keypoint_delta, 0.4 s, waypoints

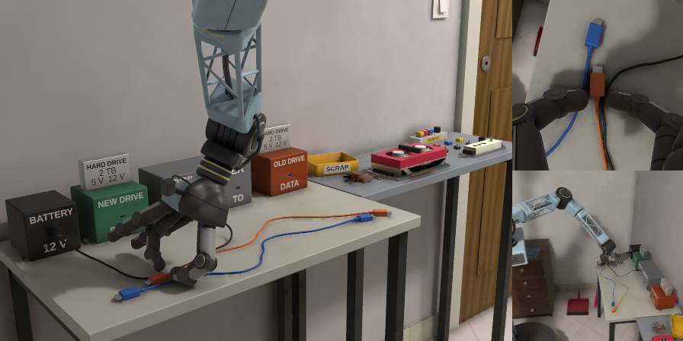R -163 451 977, -45 85 -29, -72 -15 68, 22, tips 0 -23 157, 30 125 157, 0 22 160, -30 124 157. Camera 1242, -1 27 96, 100 2 0

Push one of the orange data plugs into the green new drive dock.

R500499501493498508507501495t500504501i500500500m500495500r500500500
